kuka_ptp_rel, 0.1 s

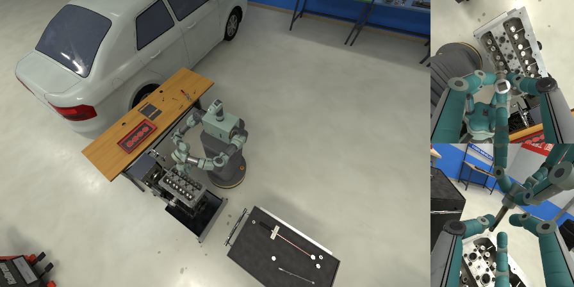R joints 36 35 -43 135 28 -52 145, 513 -31 1139, 74 67 0, 67 -74 -4, 25, tips 0 -21 146, 18 10 147, -18 10 146. L joints 108 5 -82 75 145 -133 -58, 532 -12 1195, 13 8 -99, 99 3 14, 17, tips 0 16 145, 15 -9 144, -13 -9 145. Torso joints 416. Base. Camera 759 556 2515, -37 -33 -87, -55 83 -9

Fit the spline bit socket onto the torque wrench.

L: PTP_REL {A1 -0.83, A2 0.21, A3 1.39, A4 0.31, A5 -0.19, A6 -0.94, A7 -3.38}
L: GRIP(2.1)
L: SET_middle({middle_x -1.0, middle_y 0.1, middle_z 1.0})
